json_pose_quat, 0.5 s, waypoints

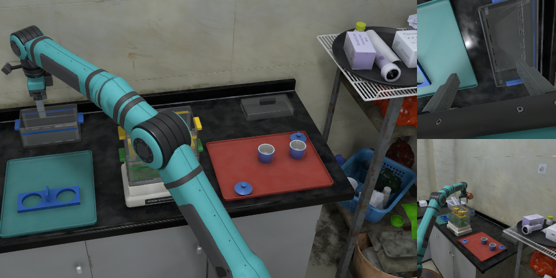R 558 808 904, 0 0 -100, 92 38 0, 92. Base. Camera -653 77 1893, 75 12 -65, 18 -98 2
{"arm": {"position": [0.558, 0.808, 0.904], "rotation": [0.001, 0.555, 0.832, 0.000], "gripper": 0.092}, "base": [0.000, 0.000, 0.000]}

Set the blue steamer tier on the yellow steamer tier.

{"arm": {"position": [0.564, 0.809, 0.785], "rotation": [0.001, 0.552, 0.834, 0.001], "gripper": 0.032}}
